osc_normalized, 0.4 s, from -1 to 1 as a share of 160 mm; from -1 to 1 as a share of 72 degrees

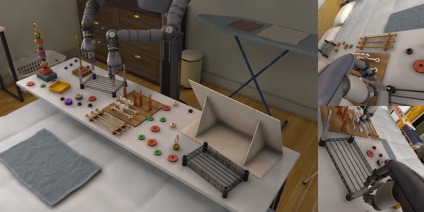R 550 -123 128, 2 2 -100, 71 70 3, 11, tips 15 32 124, 24 57 126, 7 59 126, -10 41 64, -22 40 58. L 623 129 135, 0 -1 -100, -71 -70 1, 11, tips 15 -33 124, 24 -57 126, 7 -60 125, -10 -42 58, -22 -41 53. Base. Camera 1665 1278 982, -65 -51 -57, -62 79 0

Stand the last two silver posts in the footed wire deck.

[0.000, 0.000, 0.000, 0.000, 0.000, 0.000, 0.84, 0.000, 0.000, 0.000, 0.000, 0.000, 0.000, 0.000, 0.000, 0.000, 0.000, 0.000, 0.000, 0.000, 0.000, 0.000, 0.003, -0.001, -0.030, 0.002, 0.001, 0.001, 1.00, 0.005, -0.016, -0.006, 0.000, 0.000, 0.000, -0.006, 0.011, -0.002, 0.000, 0.000, -0.007, 0.004, -0.006, -0.007, 0.000, 0.000, 0.000]
